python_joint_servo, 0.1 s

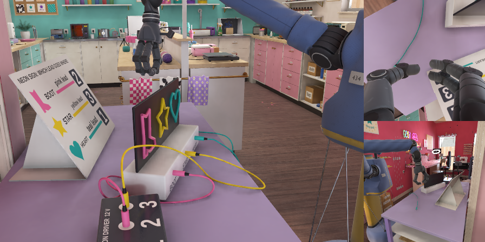R joints 139 53 -128 101 -78 28 92, 758 -422 189, 13 13 -98, 73 66 18, 19, tips 0 -21 159, 15 20 160, -15 20 160. Torso joints 504. Base. Camera 1203 697 391, -43 -85 -30, -89 46 -1
arm.servo_j([2.431, 0.922, -2.226, 1.755, -1.362, 0.491, 1.602])
arm.gripper.move(0.019)
arm.move_thumb(0.000, -0.021, 0.159)
arm.move_index(0.015, 0.020, 0.160)
arm.move_middle(-0.015, 0.020, 0.160)
torso.move(0.504)
base.move(0.000, 0.000, 0.000)

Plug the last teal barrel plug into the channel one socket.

arm.servo_j([2.451, 0.904, -2.329, 1.733, -1.389, 0.493, 1.806])
arm.move_middle(-0.015, 0.020, 0.161)
